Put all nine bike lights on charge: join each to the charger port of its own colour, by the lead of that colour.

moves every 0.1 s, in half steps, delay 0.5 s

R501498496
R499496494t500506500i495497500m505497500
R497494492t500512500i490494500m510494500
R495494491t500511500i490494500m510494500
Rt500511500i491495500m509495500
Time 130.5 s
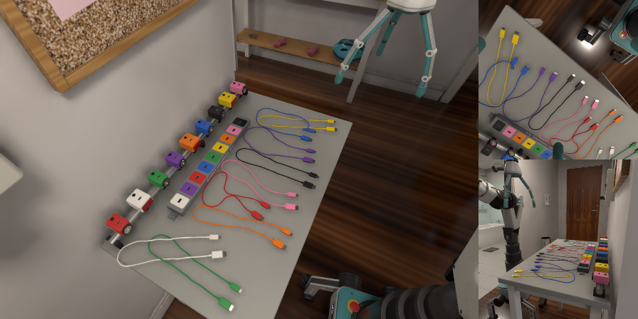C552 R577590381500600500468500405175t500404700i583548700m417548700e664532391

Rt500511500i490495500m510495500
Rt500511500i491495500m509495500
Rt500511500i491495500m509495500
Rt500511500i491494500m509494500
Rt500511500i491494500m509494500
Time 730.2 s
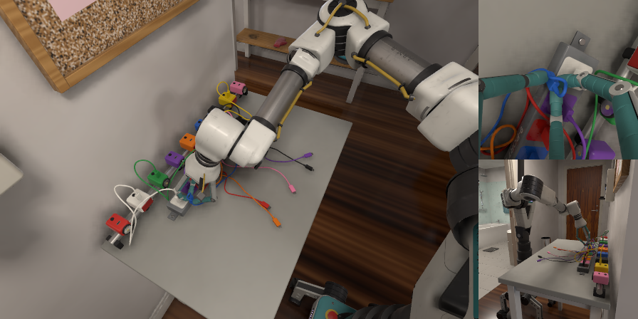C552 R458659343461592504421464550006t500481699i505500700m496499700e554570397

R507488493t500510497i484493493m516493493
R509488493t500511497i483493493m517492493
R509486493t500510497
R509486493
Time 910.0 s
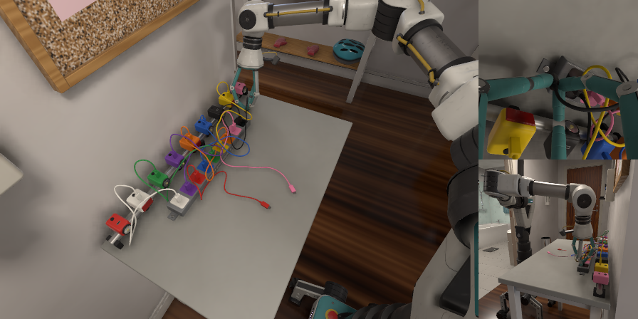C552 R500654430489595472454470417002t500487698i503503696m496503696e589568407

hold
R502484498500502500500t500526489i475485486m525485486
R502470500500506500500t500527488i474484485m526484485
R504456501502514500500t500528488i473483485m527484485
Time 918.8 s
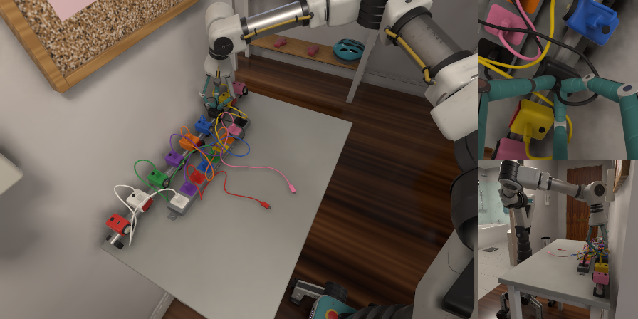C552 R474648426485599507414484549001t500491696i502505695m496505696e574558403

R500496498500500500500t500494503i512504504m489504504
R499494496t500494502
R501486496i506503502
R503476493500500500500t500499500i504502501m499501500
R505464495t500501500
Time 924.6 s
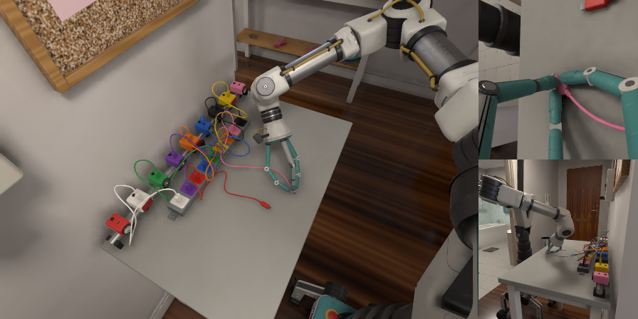C552 R533667354526568432475573564008t500493700i512502698m488502698e594574408

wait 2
R500504500
R500500500
R501490504
R501478510502498502500
R503470520507492503500
R502466528511484506500t500503499i488495496m512495496
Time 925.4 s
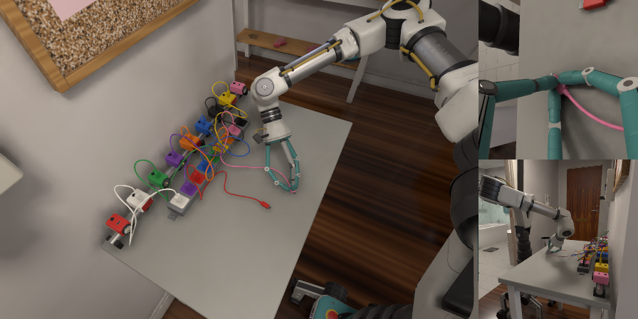C552 R533667354527568432475573563006t500493699i510501698m489501698e594574408

R501468534517474508500i487494495m513494495
R499472536522466509500
R500476538524462511500m513496495e486474498
R500478538522460515500e490476497
R500480540522460515500i487496495
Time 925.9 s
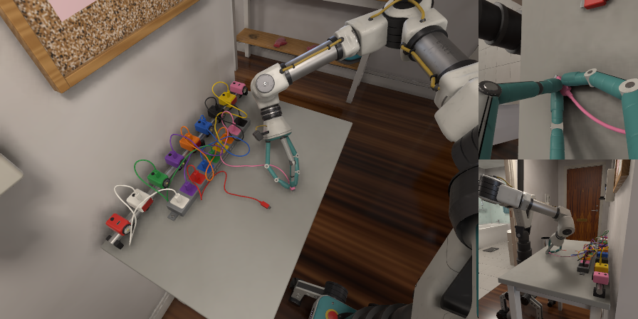C552 R533665356527569433474572564003t500499697i511505699m489505699e595573408

R500480538521460517500
R498482541521462517500t500502499
R500484540519462519500
R500484540519462519500i486496495
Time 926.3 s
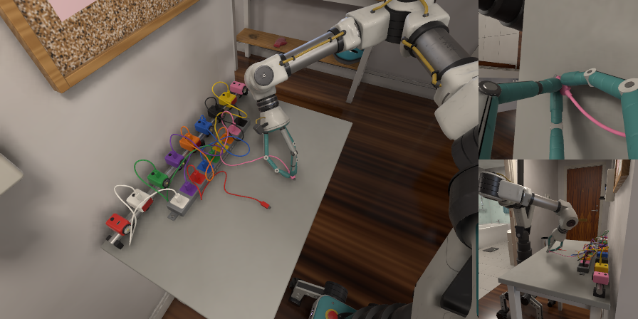C552 R533661364533577446459563566003t500498698i511504698m489504698e594569407

R500486540517460522500m513497495
R498486541515460522500
R498488541513460522500t500502500
R496488541513462522500
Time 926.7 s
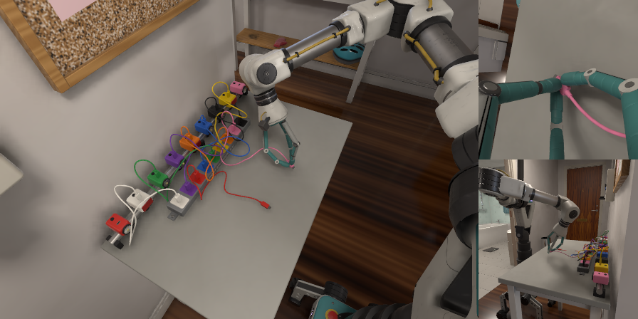C552 R533658372536586464438550561004t500498698i510504698m489504698e594566407

R496490543512462525500i486497495
R496490543510462525500m514497495
R498492543508462525500
R496492543508462525500m514498495
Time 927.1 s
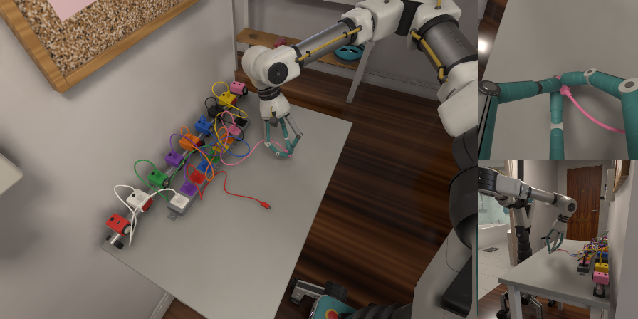C552 R532657381531593481420536548004t500498697i510504698m489504698e598566407

R494492545506460527500i487497495
R494492545504460528500m513498496
R494494545502460528500
R492494546502462526500t500501500i486497495
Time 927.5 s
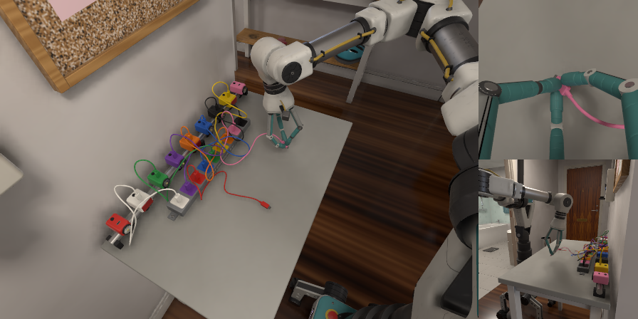C552 R531656390520598493407521530004t500498698i510504698m489504698e606567407

R491494546500462526500i485497495m514497495
R491496546498462527500
R489496546498462527500i486497495
R489496548496462527500
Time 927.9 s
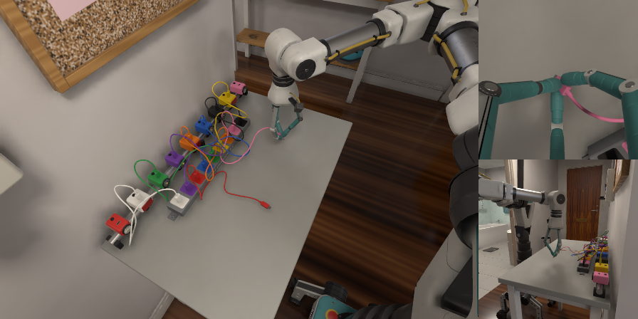C552 R528655399503600499400503505004t500498698i511504698m489504698e619572405

R485496547494462527500
R485498547492462525500
R483500547492460525500
R481500547489460524500
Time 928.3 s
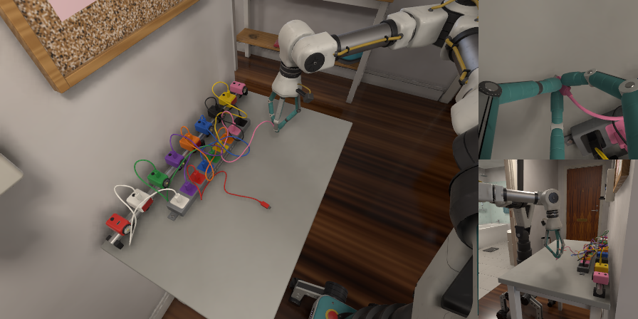C552 R526654407488599497402487483004t500498698i510504698m489504698e627575403

R477500548487460524500
R476500546487462522500i485498495e460484516
R474504544485462522500
R474502544485462520500m514498495
